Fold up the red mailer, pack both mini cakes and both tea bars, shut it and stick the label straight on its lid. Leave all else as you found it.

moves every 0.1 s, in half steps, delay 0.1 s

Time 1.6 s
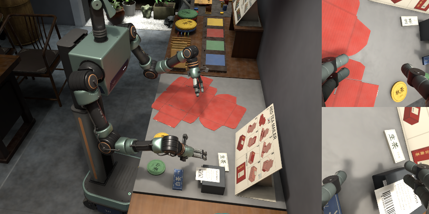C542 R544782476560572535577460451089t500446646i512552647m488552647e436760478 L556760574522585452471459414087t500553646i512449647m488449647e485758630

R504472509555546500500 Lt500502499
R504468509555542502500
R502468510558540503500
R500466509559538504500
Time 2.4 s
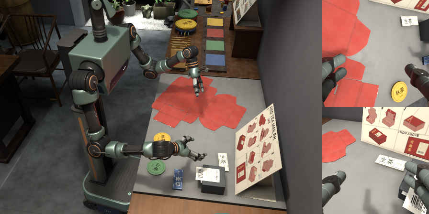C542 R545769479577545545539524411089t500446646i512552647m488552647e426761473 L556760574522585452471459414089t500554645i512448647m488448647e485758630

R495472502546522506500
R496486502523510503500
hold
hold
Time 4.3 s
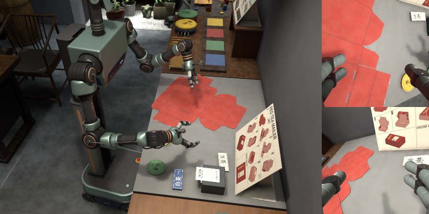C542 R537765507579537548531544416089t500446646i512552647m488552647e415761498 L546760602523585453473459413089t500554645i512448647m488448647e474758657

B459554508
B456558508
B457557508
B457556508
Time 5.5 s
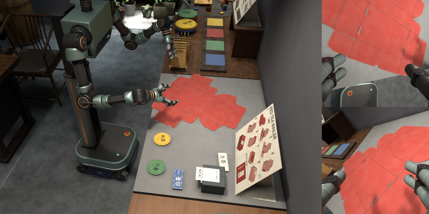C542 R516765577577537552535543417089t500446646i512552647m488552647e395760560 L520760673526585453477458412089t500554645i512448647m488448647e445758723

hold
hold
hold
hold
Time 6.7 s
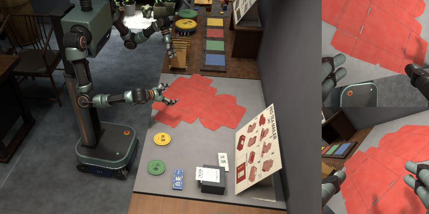C542 R516765577576537553536543417089t500446646i512552647m488552647e395760561 L519760673526585454478459412089t500554645i512448647m488448647e445758723

R498532501e503534501 L498532501e502534499
R498548501e501546502 L498548501e499546498
R498552501e501546502 L498552501e495548498
R498548501e501544502 L498548501e497546497
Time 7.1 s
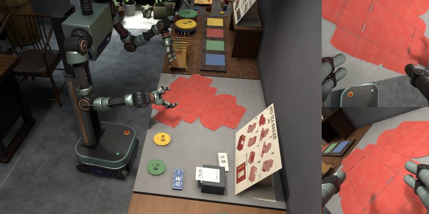C542 R516774577576537553536544417089t500446646i512552647m488552647e395768561 L520769673526585454478459412089t500554645i512448647m488448647e444766723

R497544499e501544502 L498546501e499544498
R497542499e502544499 L498542501e501544497
R497542499e502544499 L498542501e501544497
R498540501e503544501 L497538499e504542498
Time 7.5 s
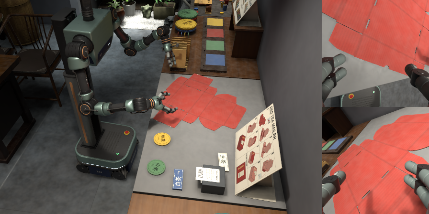C542 R516784577576537553536544417089t500446646i512552647m488552647e395777561 L520778673526585454478459412089t500554645i512448647m488448647e444775723

R498534501e504542498 L498534501e505542498
R498520501e503534497 L498520501e510532498
hold
hold
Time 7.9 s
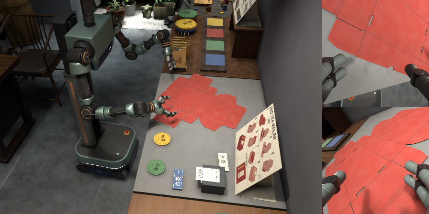C542 R516789577576537553536544417089t500446646i512552647m488552647e395784560 L520784673526585454478459412089t500554645i512448647m488448647e445781723

hold
hold
hold
L539508480498498495500
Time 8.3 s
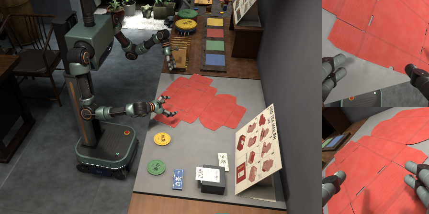C542 R516789577576537553536543417089t500446646i512552647m488552647e395784561 L520783673526585454478459412089t500554645i512448647m488448647e445781723

L581516462496496491500
L603520456496496486500
L607520461501498482500
L606520468504500480500
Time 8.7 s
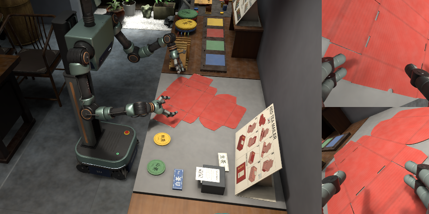C542 R516789577576538553536544417089t500446646i512552647m488552647e395784561 L539787665534582453476459412090t500554645i512448647m488448647e452779710

L609518469507502477500
L610514473506504475500
L609510475505502476500
L611500479498498477500
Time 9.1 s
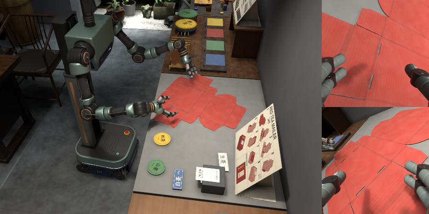C542 R516789577576537553536544417089t500446646i512552647m488552647e395784561 L562791660544578455468467411090t500554645i512448647m488448647e463772701

L605494480492494477500
L566492490492494486500
L525494498497496493500
hold
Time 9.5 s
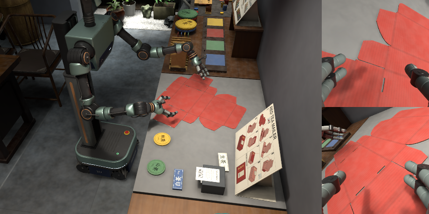C542 R516789577576537553536544417089t500446646i512552647m488552647e395784561 L577790657553571454467467411090t500554645i512448647m488448647e470766699

hold
R528516494500502500500 L524516480496500495500
R560536487500504500500 L553536461492502492500
R570544484 L561544455492504492500
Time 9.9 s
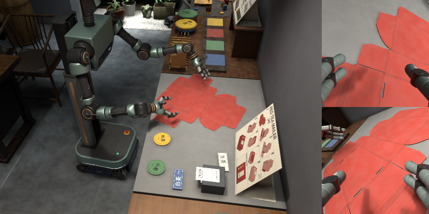C542 R524794575577537552534544417090t500446646i512552647m488552647e400784563 L584795652555568451465465413090t500554645i512448647m488448647e473763696

R553544487500502500500 L548540465495502494500
R527536492 L524534480
R508530499 L506528493
R500524500 L497522499499500498500
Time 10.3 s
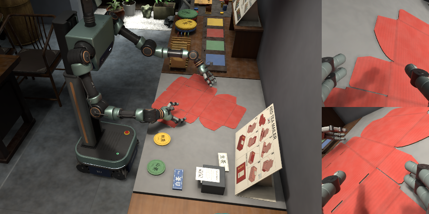C542 R530801574577537551534544417090t500446646i512552647m488552647e408783565 L589802648556566450464465414090t500554645i512448647m488448647e478754693

R498520501 L498518501
R496512511 L488512499
R492504526 L470508496
R491504528m500501500 L467508495m500498500
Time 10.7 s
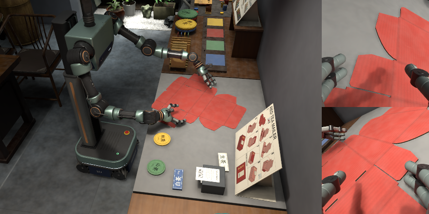C542 R529803576578537551534543416089t500446646i512552647m488552647e407784567 L587803648557565450464465414089t500554645i512448647m488448647e476757693

hold
Rm500502500 L492506501
hold
Lm500497499
Rm500502500
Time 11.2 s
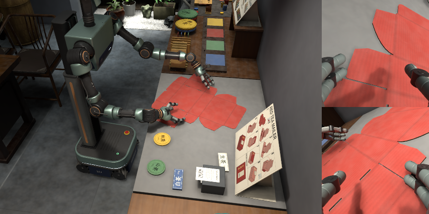C542 R529803578578537551534543416089t500446646i512552647m488552647e406785569 L585803647557565450463466414089t500554645i512448647m488448647e474760693

B495496503
Rm500503499 B485488509
Lm500496500 B472477517
Lm500494500 B463469522
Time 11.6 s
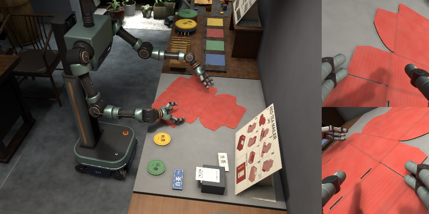C542 R526803579577537552536542417090t500446646i512552647m488552646e402784566 L581804650558565451465465413088t500554645i512448647m488450646e467760692

B460467523
Rm500503500 L490506498m500494500 B464470520
B475479515
R506504504 Lm500499500 B488489508
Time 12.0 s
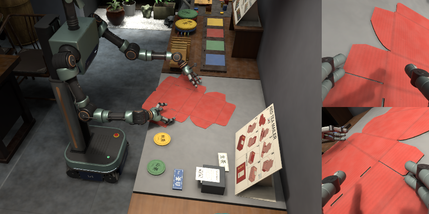C542 R510803577573536557541543420090t500446646i512552647m488554646e390785559 L561803651561565455470466411091t500554645i512448647m488445646e448760688

Lm500500501
hold
Lm500500501
hold
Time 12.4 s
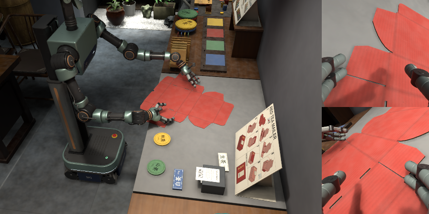C542 R511803578573537557541543420090t500446646i512552647m488553646e390784558 L562804652561565455471465411088t500554645i512448647m488449647e447760688

Lm500496500
Lm500495500
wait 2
R497500499 L494502501
R497502497501498502500m500503501 L486506502m500495500
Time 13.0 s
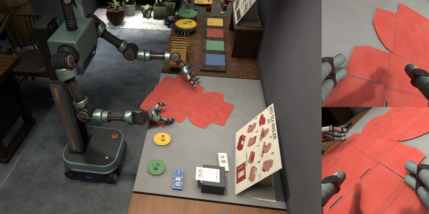C542 R511803578573537557541543420090t500446646i512552647m488553646e390784558 L562803652561565455471466411089t500554645i512448647m488448647e447760688

R493502494501496502500 L476508504
R488502492501494502500 L465508509499502503500m500496499
R487504490501490502500m500505500 L454508510
R486504489501488502500m500505499 L446508511496502502500
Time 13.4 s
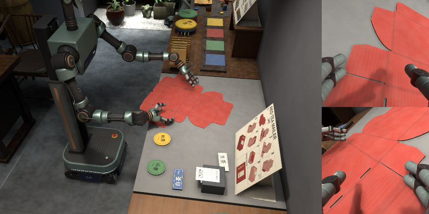C542 R510803577571537560544543421089t500446646i512552647m488551648e390784556 L557803653561565455470466411090t500554645i512448647m488447647e441766689

R485504485499488503500 L440508512496504502500
R482504484499486503500m500506499 L433508512496504502500
R483504486501484502500m500507499 L428508510496504502500m500497500
R481504487501484502500 L426508511496502500500
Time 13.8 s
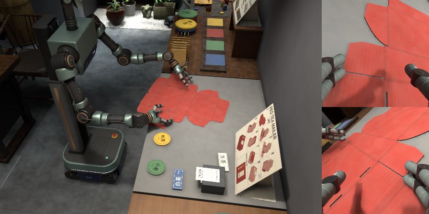C542 R507803574565537567552543426089t500446646i512552647m488551647e392782551 L545803655560564453468465412090t500554645i512448647m488446646e430776693

R481504487501486502500m500507499 L426508511496504500500m500498500
R481504487499486503500m500507499 L428508510496504500500
R484504488499486503500m500507499 L433508508493504499500
R484502489501486502500m500507498 L438508508m500499500
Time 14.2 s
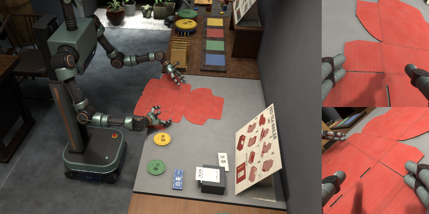C542 R504803572558537573559543432090t500446646i512552647m488553647e393780548 L531803657561562450465465413090t500554645i512448647m488446646e417783697

R486504493501490502500 L446508507494502501500
R489504494499492503500 L454508505
R491504495500494504500m500505499 L467508504496502502500
R496502495 L477504503496502502500
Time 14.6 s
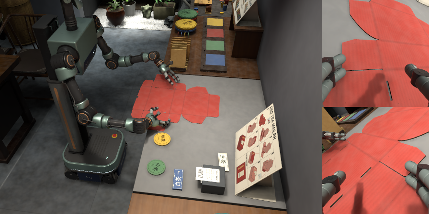C542 R502803571552537577564542436091t500446646i512552647m488555646e395779546 L522803658562559448463463415090t500554645i512448647m488447647e409786699

R508492492m500504500 L496488502
R519478485501500502500m500504500 L505470498
R532462475508502503500m500502500 L488456483m500499500
R538456468517504508500m500497501 L457460467499504498500m500501500
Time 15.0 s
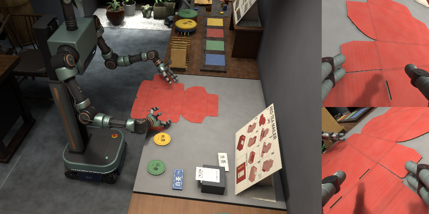C542 R505800568551537578564544437092t500446646i512552647m488558646e399776545 L522800657561559447462462415090t500554645i512448647m488445647e410786699

R548452455525506513500m500496501 L441476456499512492500
R553450446531508515500 L439492451500522485500
R538464463523506512500m500498500 L441504447501534478500m500501500
R516484486 L442510443500548470500
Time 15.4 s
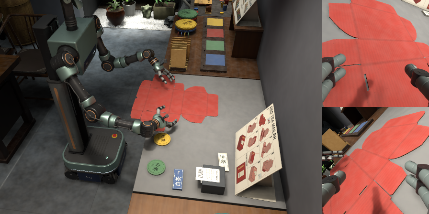C542 R516790558551526582556561445091t500446646i512552647m488554647e412766541 L509796646558554439447467422090t500554645i512448647m488446647e400789693

Rm500499500 L441516437500564461500
L441522432500574452500
L441528428501580447500
L448532427501582447500
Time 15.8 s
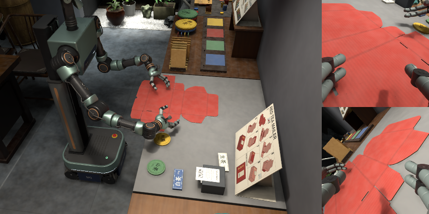C542 R516790558551526582556562445090t500446646i512552647m488553647e413766541 L498799633540541418413487452090t500554645i512447647m488447646e398789692

L461524443499566459500
R498498501502500499500 L478510470499536478500
L491502495499510494500
hold
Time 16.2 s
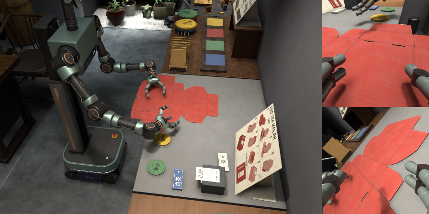C542 R516790558551526582556562445090t500446646i512552647m488553647e413766541 L491804623516534407401510486090t500554645i512447647m488447646e403788689

L499498503
hold
hold
R501498502 L501500502
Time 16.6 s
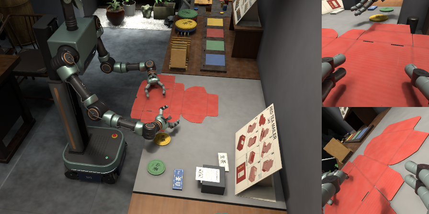C542 R516790558552526582556562445090t500446646i512552647m488553647e413766541 L491804623516534407401510486090t500554645i512447647m488447646e403788689

R500498504
L501498502
hold
hold
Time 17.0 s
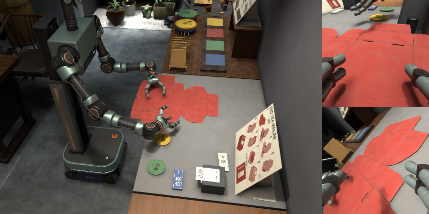C542 R516790559552526582556562445090t500446646i512552647m488553647e413766542 L492804623516534407401510486090t500554645i512447647m488447646e404788689

L500512504
L501524508500502500500
L501528508
L501526508499502498500
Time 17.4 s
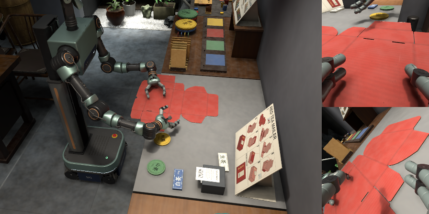C542 R516790558552526582556562445090t500446646i512552647m488553647e413766542 L492807624515534407401510487090t500554645i512447647m488447646e404787690

L496516506499500487500
L493504503497500473500
R498498505498500501500 L491504504496500467500
R500500511 L493504503495500465500
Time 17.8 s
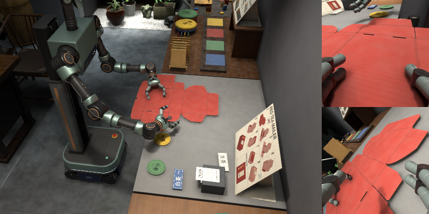C542 R516790558552526582556562445090t500446646i512552647m488553647e413766542 L492809625519530407403521487090t500554645i512447647m488447646e402788691

R501504522496498502500 L493506503495500465500
R501506528496496502500 L493506503495500465500
R501506537496496502500 L493506503497500469500t500500501
R502508543496494502500 L495506504498500475500
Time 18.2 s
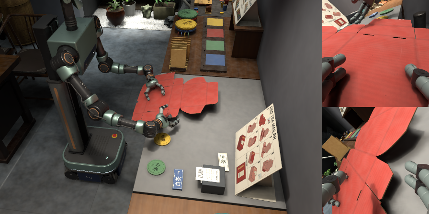C542 R516791563550528582556562445090t500446646i512552647m488553647e413767544 L491808625525521405411543486090t500554645i512447647m488447646e397789692

R502512558498490501500 L497506503498500481500
R502514567500488500500 L499506503499498487500m500501500
R501514570500488500500 L499506503501498493500
R501512561502488499500
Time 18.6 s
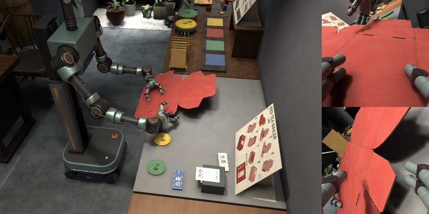C542 R516795577543529585560561449090t500446646i512552647m488553647e416768551 L490808625527516405416552485090t500554646i512447647m488447646e396789692

R501510548502488499500
R501508537502490499500 L501506502503500501500
R500504524 L503506501503500512500t500501500
R499502513 L504506500504498520500t500501499m500502501
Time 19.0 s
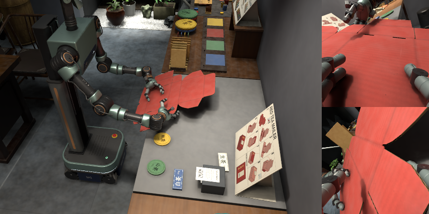C542 R516796584538527588564562454090t500446646i512552647m488553647e419767555 L490808625526517405416552486089t500554646i512447647m488446646e397789692

R500502511i500501500 L504506500506498524500
R501504513 L504506500507500525500
R502504514 L504506500508500527500
R503506516i500500499 L504506500507500525500
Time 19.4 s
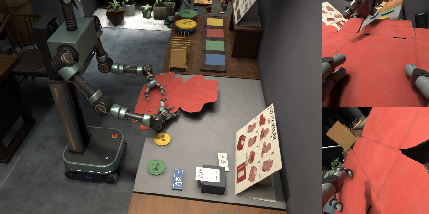C542 R517797587538527589564562454091t500446646i512553647m488553647e419768556 L491808625523525406407534486090t500554645i512447647m488447647e399789691

R502506519 L504506500507500525500t500501500
R503506521 L503508501506502528500
R503504521502502499500 L503508501506502528500
R501502517504502498500i500492502 L502508499506502528500m500502500
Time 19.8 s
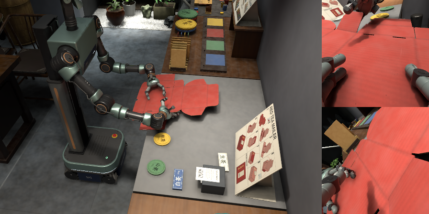C542 R517800589538527588563562453095t500446646i512562645m488553647e419768558 L492809625518531407402518487091t500555645i512447647m488446647e403788691

R499498513i500488502 L500512500505500526500
R497496508500498496500i500485503 L497518499503500523500t500499500m500503500
R488494508494492481500i500481503 L496528500504502518500
R476494506486484464500i500479503 L494534501504502518500
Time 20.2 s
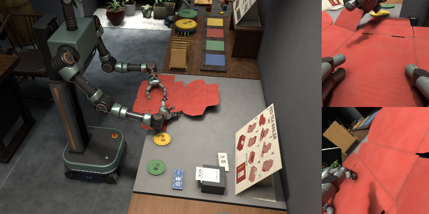C542 R517801590539526588564561453096t500446646i512564644m488554647e418769558 L493809625515534407401508487091t500555645i512447647m488445646e406787691

R470496507481478454500i500477503 L494534501m500504501
R470500507479478448500i500475503m500498500 Lm500504502
R468508508478480446500i500474502 Lm500505502
R468512508478482446500i500473502
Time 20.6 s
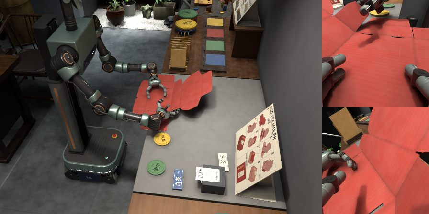C542 R512801590537526589585530456095t500446646i512562645m488554647e414772558 L493809625515534407401508487090t500554645i512447647m488446645e406787691

R468518508476482447500i500474501 Lm500505503
R470522502477482449500i500479500
R476526500479484453500
R481526497484486459500i500486500 Lm500505502
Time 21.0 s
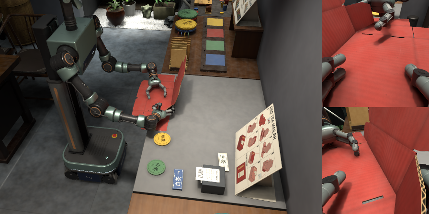C542 R506804591536526589593491465088t500446646i512547647m488553647e409776558 L493809625515534407401509487090t500554645i512447647m488446646e406787691

R487524499490492472500i500489500 Lm500506502
R491524500493496484500i500491500
R492526501496498491500i500491500
R492530501498500495500i500491500
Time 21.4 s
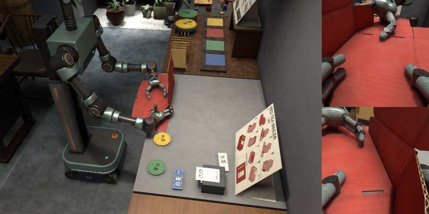C542 R505806590537525590591471470088t500446646i512548647m488553647e409776558 L493809625516534407401509487090t500554645i512447647m488446647e406787691

R494536501i500491500
R493540499496502495500i500492500 Lm500507501
R493540499i500493500 Lm500508501
Ri500493500
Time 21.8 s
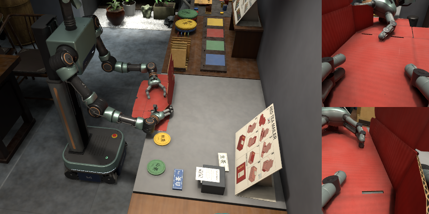C542 R505806590537524590591471471088t500446646i512550647m488553647e410775558 L493809625515534407401509487091t500554645i512447647m488445647e406787690

Ri500493500 Lm500509501
R493540499i500494500
R496540500i500495500 Lm500510501
R501540502495498494500
R508540503497496493500i500496500 L498530501m500511501
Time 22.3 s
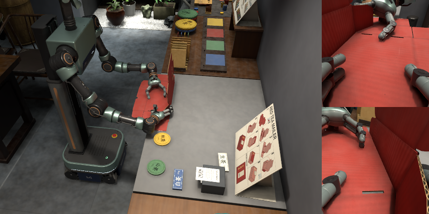C542 R505807591535524590592471472088t500447646i512550647m488553647e411775558 L493809625515534407401508487091t500554645i512447647m488444646e406787690

L501508508501498508500
Rt500499500i500497501 L505484522500494500500m500513501
Ri500498501 L514472555497488503500m500512501
R500538500490502491500 L525468590493482510500m500501500
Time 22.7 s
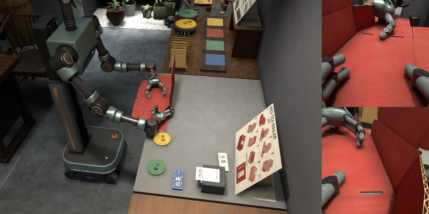C542 R506807591533522592593473473091t500445645i512552647m488553647e413773558 L493806630520534408402509483085t500554645i512447647m488455647e404788695

Ri500497500 L534480625490472517500m500493500
L544486647487464521500m500492499
L555492648486458517500m500494499
Rt500501501 L569494636486458513500
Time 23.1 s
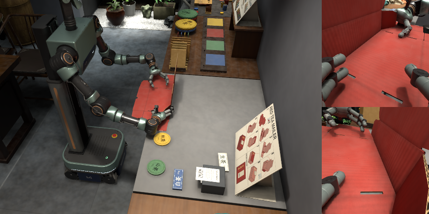C542 R506807591532522592593474474091t500445645i512553647m488553647e414772557 L501802658537530412408496460089t500554645i512447647m488449647e402785719

L588498584489474505500
L597502527m500499500
Rt500501501 L579502480497500499500
L540504458500502500500
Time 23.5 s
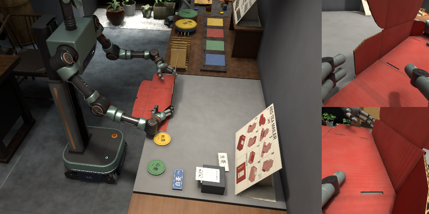C542 R506807591532522592593474474092t500444645i512553646m488553647e414772557 L518801668546526415413492451089t500554645i512447647m488447646e413781720

L509504446500502500500
Rt500503501 L487502442500502500500
L462500460498510505500
Rt500503501 L442496489495518513500
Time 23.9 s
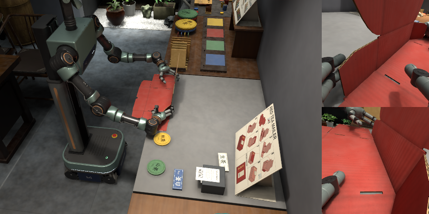C542 R506807591532522592593474474092t500445645i512554646m488553647e414772557 L516801658542526413412490454090t500554645i512447647m488447646e412783713

L443488506488518532500
Rt500504501i500495501 L455478503482516552500
L472468495480508577500
L485462485479502595500m500503500
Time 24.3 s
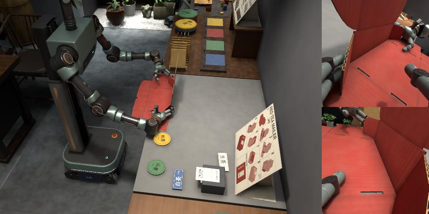C542 R505807591532522592593474474091t500445645i512554647m488553647e414772557 L505796658524526407417456466091t500554645i512447647m488445646e412782717

L492468467484494597500
Ri500494500 L500476450492486585500m500504501
Rt500504501 L507484438497476567500
L516490432502468554500
